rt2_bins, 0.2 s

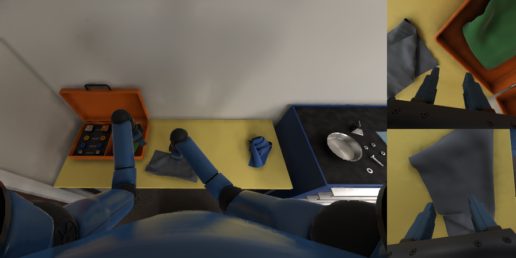R 442 82 73, 2 9 -100, -97 23 1, 60. L 519 284 118, 6 -10 -99, 83 56 0, 45. Base. Head 0 57. Camera 100 0 887, 54 0 -84, 0 -100 0

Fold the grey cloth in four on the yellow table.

0 122 150 125 125 127 116 92 134 139 133 129 130 150 134 128 128 128 128 128
